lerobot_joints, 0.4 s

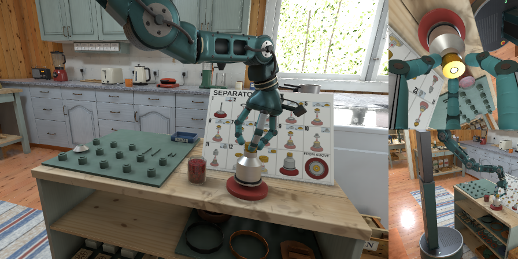R joints 41 40 51 -5 -65 -171, 475 -356 142, -16 18 -97, -64 73 24, 40, tips 0 -28 152, 25 14 152, -24 14 152. Torso joints 800. Base. Camera -102 -421 340, 89 37 -28, 39 -92 3
{"j1.pos": 40.5, "j2.pos": 40.2, "j3.pos": 50.8, "j4.pos": -4.5, "j5.pos": -64.9, "j6.pos": -171.3, "grip.pos": 27, "thumb_x.pos": 0.0, "thumb_y.pos": -28.1, "thumb_z.pos": 152.0, "index_x.pos": 24.8, "index_y.pos": 14.3, "index_z.pos": 152.3, "middle_x.pos": -24.4, "middle_y.pos": 14.1, "middle_z.pos": 152.3, "t1.pos": 799.7, "forward.pos": 0.0, "left.pos": 0.0, "turn_left.pos": 0.0}

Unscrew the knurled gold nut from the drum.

{"j1.pos": 40.0, "j2.pos": 41.4, "j3.pos": 48.5, "j4.pos": -21.1, "j5.pos": -73.6, "j6.pos": -126.0, "grip.pos": 29, "thumb_x.pos": 0.0, "thumb_y.pos": -29.6, "thumb_z.pos": 152.2, "index_x.pos": 25.4, "index_y.pos": 14.5, "index_z.pos": 152.4, "middle_x.pos": -24.8, "middle_y.pos": 14.6, "middle_z.pos": 152.4, "t1.pos": 799.7, "forward.pos": 0.0, "left.pos": 0.0, "turn_left.pos": 0.0}
